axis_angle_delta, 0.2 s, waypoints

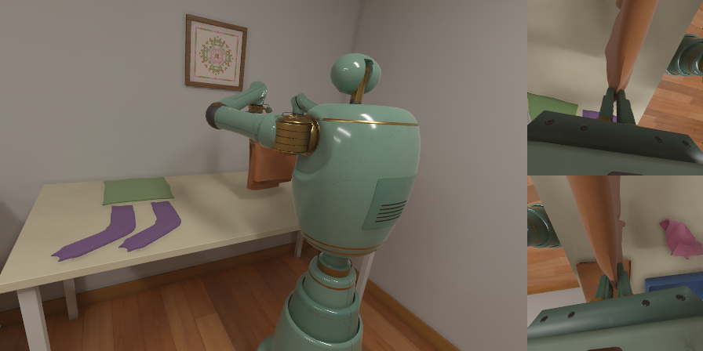R 506 -120 302, -1 0 -100, 100 4 -1, 8. L 501 126 331, 1 1 -100, -100 -3 -1, 7. Base. Camera -575 712 564, 81 -50 -31, -49 -86 11

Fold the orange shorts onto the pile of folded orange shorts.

right position: 0.0 0.0 0.0; rotation: 0.57 -0.35 -0.74 0.1; gripper: 0.7
left position: 0.0 0.0 0.0; gripper: 0.6
